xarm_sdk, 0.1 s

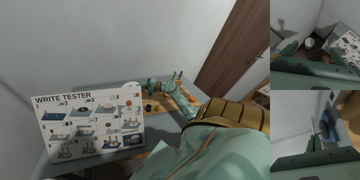R 464 -404 115, 86 46 -22, -20 -10 -98, 2. L 320 391 409, 68 -9 -73, -8 -100 5, 110. Base. Head -43 41. Camera 121 -57 503, 56 -52 -65, -68 -73 0
right.set_servo_cartesian([463.9, -403.9, 114.7, -102.6, 0.4, -62.1])
right.set_gripper_position(17)
left.set_servo_cartesian([320.0, 390.7, 409.2, 176.1, -42.8, -1.7])
left.set_gripper_position(850)
base.move(0.0, 0.0, 0.0)
head.move(-42.7, 40.6)

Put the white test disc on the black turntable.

right.set_servo_cartesian([504.6, -368.4, 119.3, -102.6, 0.3, -52.8])
right.set_gripper_position(2)
left.set_servo_cartesian([320.3, 390.8, 409.1, 176.1, -42.8, -1.7])
base.move(0.0, 0.1, 0.0)
